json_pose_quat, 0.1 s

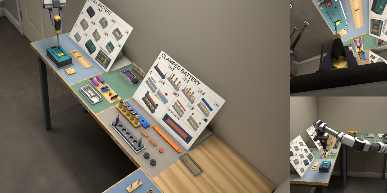R 814 16 251, -10 -41 -90, 98 -21 -1, 32. Base. Camera 144 -1223 1111, 56 46 -69, 74 -65 17
{"arm": {"position": [0.814, 0.016, 0.251], "rotation": [0.134, 0.760, 0.613, -0.172], "gripper": 0.032}, "base": [0.000, 0.000, 0.000]}

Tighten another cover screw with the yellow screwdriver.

{"arm": {"position": [0.800, 0.041, 0.251], "rotation": [0.146, 0.712, 0.668, -0.161], "gripper": 0.000}}
